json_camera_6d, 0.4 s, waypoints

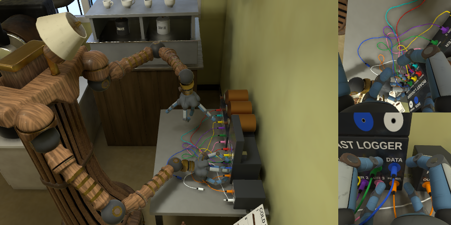R 311 314 1522, 99 11 8, -10 99 -10, 76, tips 0 -49 179, 47 0 179, 0 47 179, -47 0 179. L 125 30 1638, 12 79 61, 39 -60 70, 23, tips 0 21 162, 146 0 157, 0 -21 163, -145 0 159. Base. Camera 1328, -5 -77 -64
{"right": {"position": [0.311, 0.314, 1.522], "rotation": [0.089, -0.093, -0.992, -0.099, 0.990, -0.101], "gripper": 0.076, "thumb": [0.000, -0.049, 0.179], "index": [0.047, 0.000, 0.179], "middle": [0.000, 0.047, 0.179], "ring": [-0.047, 0.000, 0.179]}, "left": {"position": [0.125, 0.030, 1.638], "rotation": [-0.911, -0.153, 0.384, 0.394, -0.600, 0.696], "gripper": 0.023, "thumb": [0.000, 0.021, 0.162], "index": [0.146, 0.000, 0.157], "middle": [0.000, -0.021, 0.163], "ring": [-0.145, 0.000, 0.159]}, "base": [0.000, 0.000, 0.000]}

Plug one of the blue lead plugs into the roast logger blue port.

{"right": {"position": [0.263, 0.301, 1.513], "rotation": [0.089, -0.092, -0.992, -0.099, 0.990, -0.101], "gripper": 0.076, "thumb": [0.000, -0.048, 0.179], "index": [0.048, 0.000, 0.179], "middle": [0.000, 0.047, 0.178], "ring": [-0.048, 0.000, 0.179]}, "left": {"position": [0.124, 0.037, 1.636], "rotation": [-0.911, -0.153, 0.384, 0.394, -0.600, 0.696], "gripper": 0.023, "thumb": [0.000, 0.021, 0.163], "index": [0.147, 0.000, 0.157], "middle": [0.000, -0.021, 0.163], "ring": [-0.146, 0.000, 0.157]}, "base": [0.000, 0.000, 0.000]}
